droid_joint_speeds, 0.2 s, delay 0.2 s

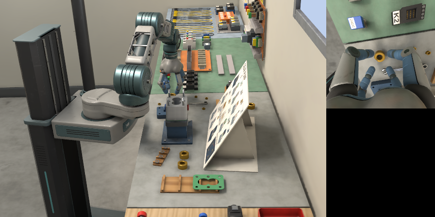R joints 14 -102 49 74 0 57 130, 234 442 853, 0 0 -100, 75 -66 0, 54, tips 0 -37 158, 36 0 157, 0 36 158, -36 0 157. Torso joints 585. Base. Camera 767 -1436 1713, -27 86 -44, 96 27 -5

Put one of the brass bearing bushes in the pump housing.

[0.14, -0.15, 0.23, -0.17, 0.00, -0.06, 0.27, 0.66, 0.000, 0.000, 0.000, 0.000, 0.000, 0.000, 0.000, 0.000, 0.000, 0.000, 0.000, 0.000, 0.006, 0.000, 0.000, 0.00]
